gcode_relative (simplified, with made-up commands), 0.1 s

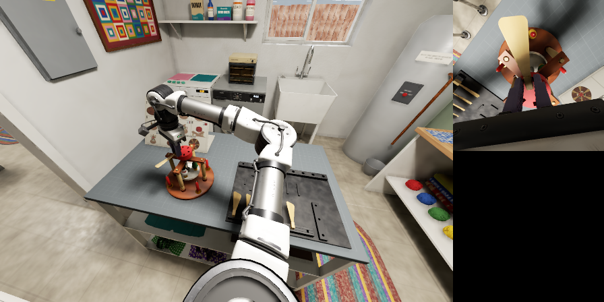R 657 314 1033, 0 1 -100, 50 86 1, 19. Base. Camera 252 18 1441, 73 16 -66, 21 -98 0

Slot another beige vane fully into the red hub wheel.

G91 G1 X-0.6 Y-3.9 Z9.9 A0.0 B0.0 C0.5 S18.9
